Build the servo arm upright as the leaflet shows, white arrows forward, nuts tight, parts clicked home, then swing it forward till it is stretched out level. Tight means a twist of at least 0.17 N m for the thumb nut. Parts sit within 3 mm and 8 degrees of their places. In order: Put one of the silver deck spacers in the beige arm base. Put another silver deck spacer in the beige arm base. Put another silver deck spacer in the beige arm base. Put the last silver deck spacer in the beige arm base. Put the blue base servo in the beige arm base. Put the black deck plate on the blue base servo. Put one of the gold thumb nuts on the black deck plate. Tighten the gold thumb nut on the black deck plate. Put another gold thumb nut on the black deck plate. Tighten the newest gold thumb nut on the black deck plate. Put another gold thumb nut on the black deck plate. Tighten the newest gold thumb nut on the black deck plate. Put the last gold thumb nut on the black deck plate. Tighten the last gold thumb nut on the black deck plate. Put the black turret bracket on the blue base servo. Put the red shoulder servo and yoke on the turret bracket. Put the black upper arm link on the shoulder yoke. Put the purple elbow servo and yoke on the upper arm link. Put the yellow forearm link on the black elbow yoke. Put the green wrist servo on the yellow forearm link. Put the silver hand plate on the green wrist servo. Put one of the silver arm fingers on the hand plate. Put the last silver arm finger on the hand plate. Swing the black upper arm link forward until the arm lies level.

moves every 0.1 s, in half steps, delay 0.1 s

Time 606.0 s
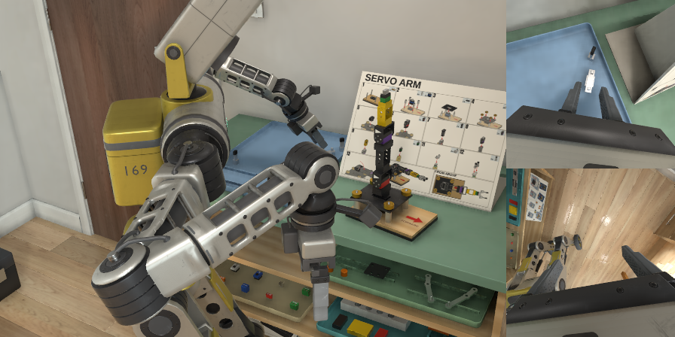C527 R514659447500600500507500400110e452627418 L540705677549585521541499409034e448630675

L509516505
L517528509
L521536509
L517532507
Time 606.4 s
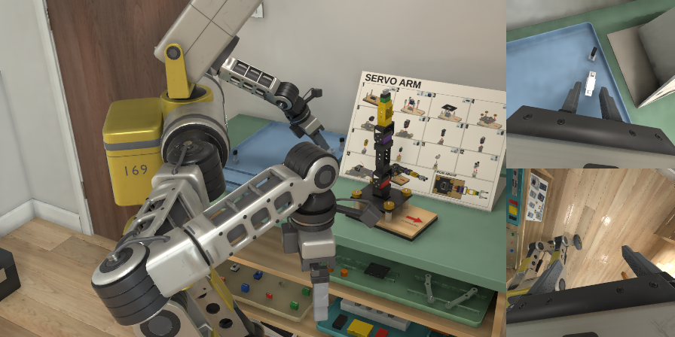C527 R514659447500600500507500400110e452627418 L543710678548585522542500409034e455629676

L513522506
L508514503
L504508503
L504504503
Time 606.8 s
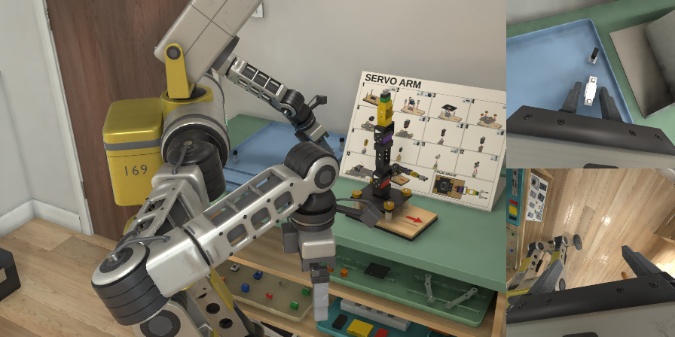C527 R514659447500600500507500400110e452627418 L545715679548585522542500409034e459629676

hold
L500502500
L500500500500500500474
L500500500
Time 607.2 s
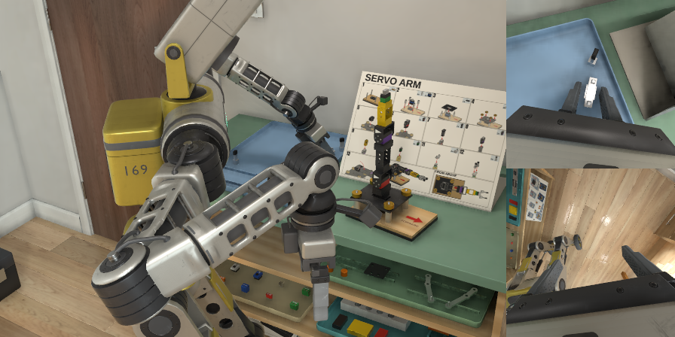C527 R514659447500600500507500400110e452627418 L545715679548585522542500409034e459629676

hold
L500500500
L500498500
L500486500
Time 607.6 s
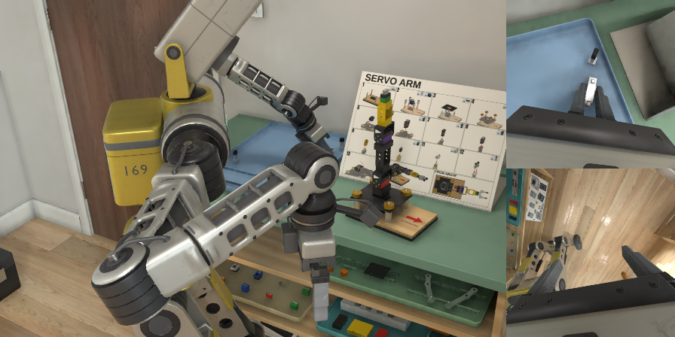C527 R514659447500600500507500400110e452627418 L545715679548585522542500409017e459629676

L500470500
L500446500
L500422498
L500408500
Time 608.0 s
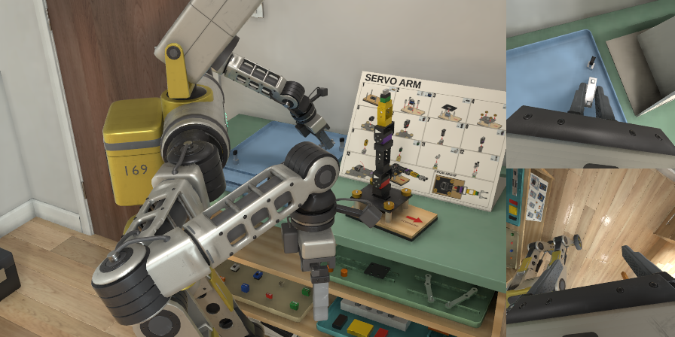C527 R514659447500600500507500400110e452627418 L545706679548585522542500409018e455629676

L500402500
L503400496
L504402488500498502500
L511412467500494502500
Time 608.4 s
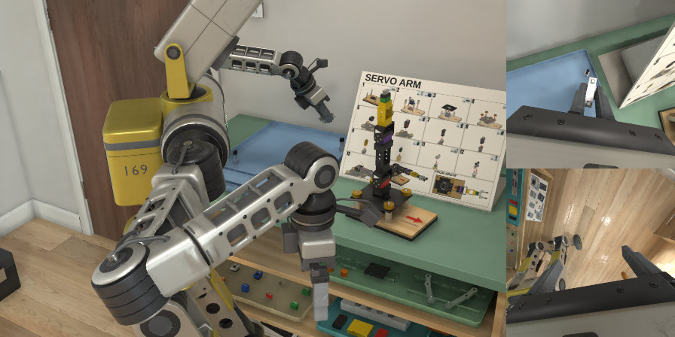C527 R514659447500600500507500400110e452627418 L546681678548585522542500409017e448629675

L518424446500492500500
L523434431500490500500
L524442423500490500500
L524446419500490500500
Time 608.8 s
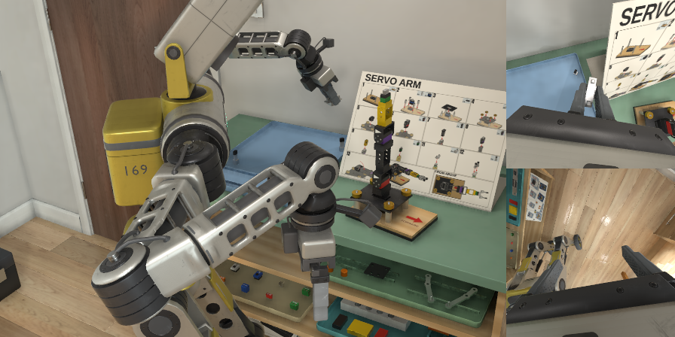C527 R514659447500600500507500400110e452627418 L550666664546585526548500412017e458626676

L524446419500488500500
L524446419500488500500
L524446419500490500500
L522446418500490500500e585456474
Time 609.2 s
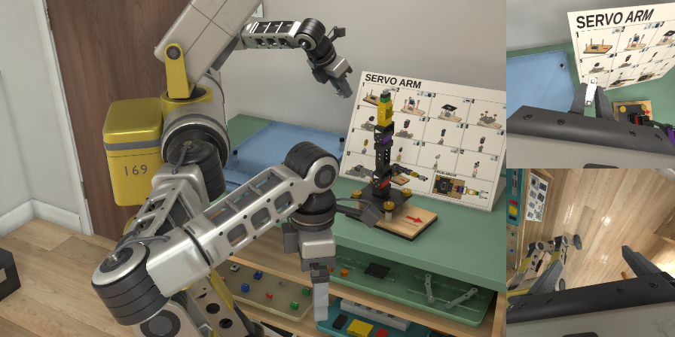C527 R514659447500600500507500400110e452627418 L555653646544585530556500417017e476619674

L524446421500488500500e584450466
L524446421500488500500e583450458
L524446419500490500500e578450451
L524446419500490500500
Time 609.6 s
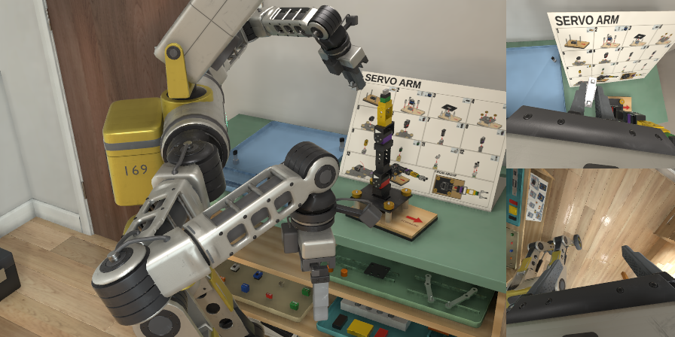C527 R514659447500600500507500400110e452627418 L561641628541585534563500422017e494608665

L522446418500490500500
L522448418498490500500e555436427
L524448419498490500500e538418421
L522456420500490500500e527420417
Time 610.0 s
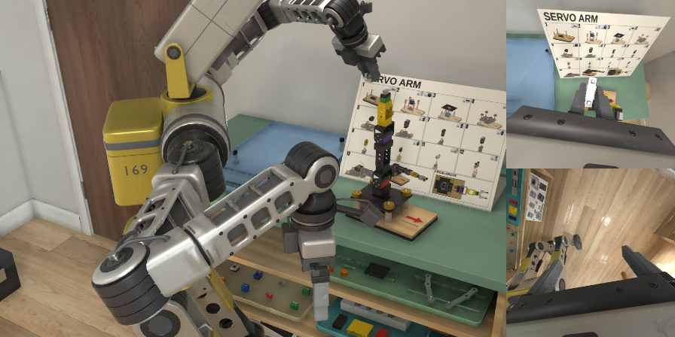C527 R514659447500600500507500400110e452627418 L566629609538585537569500428017e507593649

L521468428500490500500e524442423
L516482446500492498500e517464442
L511496465500496498500e508476461
L504506484e503488480
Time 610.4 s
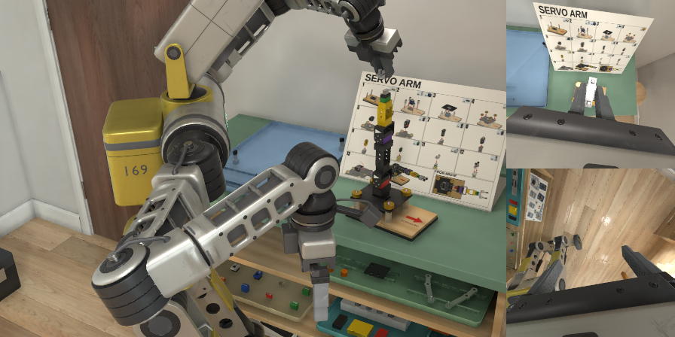C527 R514659447500600500507500400110e452627418 L569625598536585539573501432017e510585637

L501508494
L500508498
hold
L500502500
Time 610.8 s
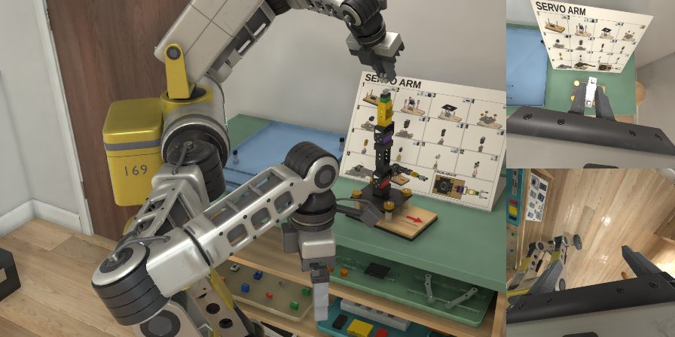C527 R514659447500600500507500400110e452627418 L570627596536585539573500432017e511584635

hold
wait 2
L500508500500498500500
L500518502498498500500
L502520500
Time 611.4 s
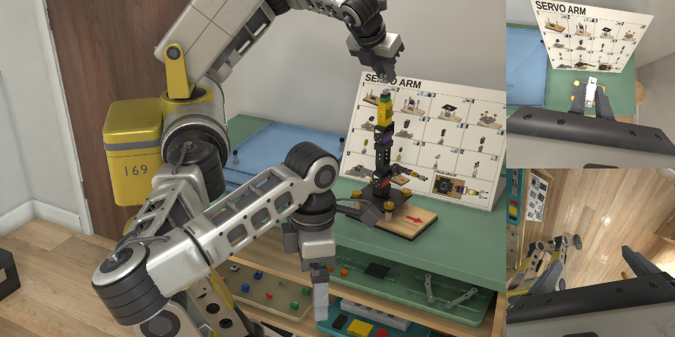C527 R514659447500600500507500400110e452627418 L570628596536585539574500432017e511585635

L502518500
L500516500
L500514500
L500514500
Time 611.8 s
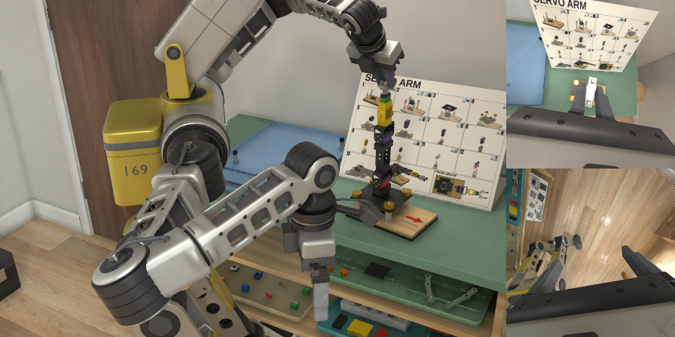C527 R514659447500600500507500400110e452627418 L570632596536585539574500432017e512586636

L500514500
L500514502
L500512502
L500510500500500502500
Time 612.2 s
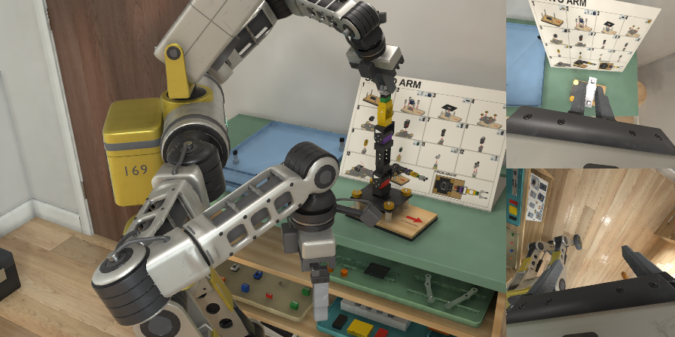C527 R514659447500600500507500400110e452627418 L570634596536585539574499433017e512587636

hold
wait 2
L500508502
L500504502
L500500502
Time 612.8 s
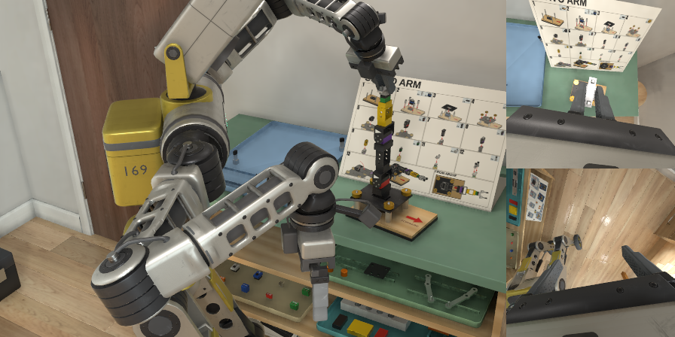C527 R514659447500600500507500400110e452627418 L570634596536585539574500433017e512587636

L500496500
L500496500
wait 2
L500498500
L500500500500500500515
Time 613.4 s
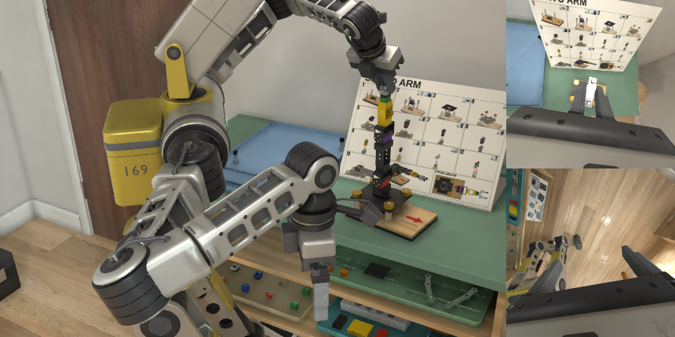C527 R514659447500600500507500400110e452627418 L570634596536585539574500432017e512587636

L498500500500500500514
hold
hold
L500500500
L500488500
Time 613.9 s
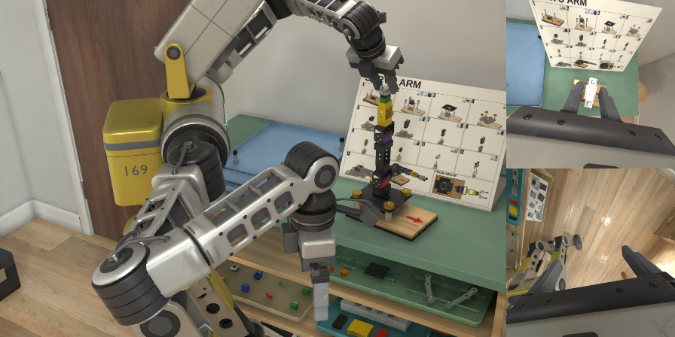C527 R514659447500600500507500400110e452627418 L570634596536585539574500433031e512587636

L500472500
L497454506
L493444519500502500500
L486464542500504500500
